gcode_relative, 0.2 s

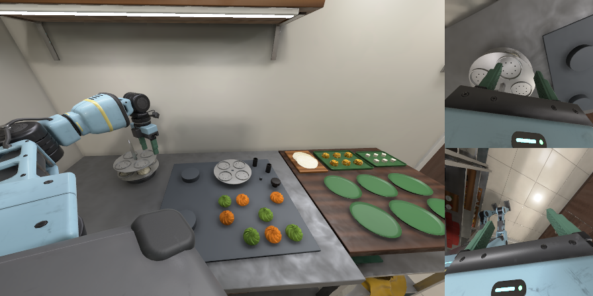R 314 -386 1153, 0 0 -100, 0 -100 0, 110. L 309 709 957, -1 -1 -100, 32 -95 1, 68. Base. Head 49 32. Camera 181 68 1312, 56 64 -52, 75 -66 0

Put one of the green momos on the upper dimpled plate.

T2 G91 G1 X12.5 Y-38.9 Z1.8 A0.1 B-0.1 C-1.1 S67.6
